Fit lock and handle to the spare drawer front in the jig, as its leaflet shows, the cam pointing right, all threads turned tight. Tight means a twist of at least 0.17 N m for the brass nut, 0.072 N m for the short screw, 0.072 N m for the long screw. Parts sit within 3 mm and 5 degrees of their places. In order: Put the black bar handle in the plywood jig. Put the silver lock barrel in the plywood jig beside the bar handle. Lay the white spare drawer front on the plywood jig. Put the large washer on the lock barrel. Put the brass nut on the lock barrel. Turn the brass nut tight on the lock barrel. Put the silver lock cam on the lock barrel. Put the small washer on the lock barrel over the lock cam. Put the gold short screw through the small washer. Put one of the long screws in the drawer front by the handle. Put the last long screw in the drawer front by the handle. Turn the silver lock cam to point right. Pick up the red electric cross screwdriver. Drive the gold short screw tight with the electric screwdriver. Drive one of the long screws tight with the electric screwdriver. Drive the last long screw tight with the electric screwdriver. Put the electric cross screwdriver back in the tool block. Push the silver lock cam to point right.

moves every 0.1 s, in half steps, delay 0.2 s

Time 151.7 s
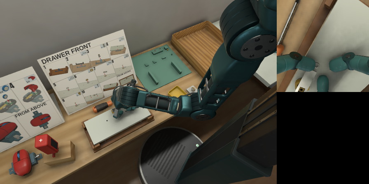C558 R489699341500600500549500413023t500479635i516509635m484509634e562649320

Rt500502500i498499500
Rt500502500i498499500m502499500
Rt500502500i498499500
Rt500502500m502499500
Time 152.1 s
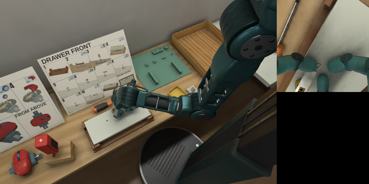C558 R489699341500600500549500413018t500481635i514508634m486508634e562649320

Rt500502500i498499500
Rt500502500m502499500
Rt500500501i502501502m498501502
hold
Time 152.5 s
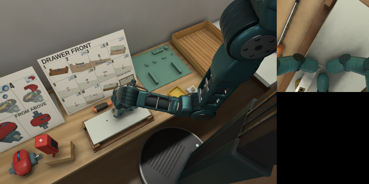C558 R489699341500600500549500413014t500483635i512507634m487507634e562649320

Rt500502502i499499502m501499502
Rt500504501i497498501m503498501
Rt500504501
Rt500505500i496498500m504498500
